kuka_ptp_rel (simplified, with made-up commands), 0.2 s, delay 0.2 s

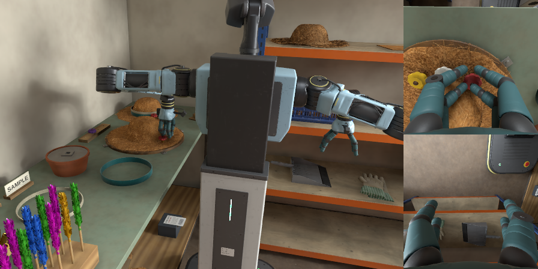R joints 114 116 -123 139 75 -91 -65, 270 -389 844, 0 0 -100, 0 100 0, 112, tips 19 -66 131, 19 66 131, -19 66 131, -19 -66 131. L joints 87 105 -106 138 73 -77 36, 286 371 819, 1 4 -100, -100 -1 -1, 10, tips 18 13 131, 19 -13 131, -19 -14 131, -19 6 127. Torso joints 635. Base. Camera -1047 -89 1386, 91 20 -37, 22 -97 3

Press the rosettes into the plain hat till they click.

L: PTP_REL {A1 0.07, A2 0.06, A3 0.13, A4 0.11, A5 0.12, A6 -0.17, A7 0.01}
L: GRIP(11.1)
L: SET_ring({ring_x 0.0, ring_y 4.1, ring_z 0.8})
